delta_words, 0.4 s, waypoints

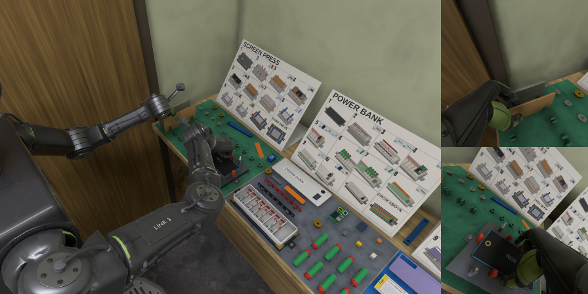R 5 824 746, 1 100 3, 78 -2 63, 52, tips 15 1 124, 15 92 125, 6 44 74, -10 39 64, -22 40 58. L -183 794 948, 37 88 30, 63 0 -78, 15, tips 15 -32 125, 24 -62 125, 6 -61 125, -10 -40 66, -21 -39 59. Base. Camera 862, 1 72 70, 100 -1 0

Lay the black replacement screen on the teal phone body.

R left 1 up 34 away 1 tipaway 1 ccw 1 open 6t500496500i500504500m500500500r500501502l501499502 L left 2 down 1 away 1 tipaway 0 close 11t500495500i500505500m500505500r500500500l500500500 B500500500
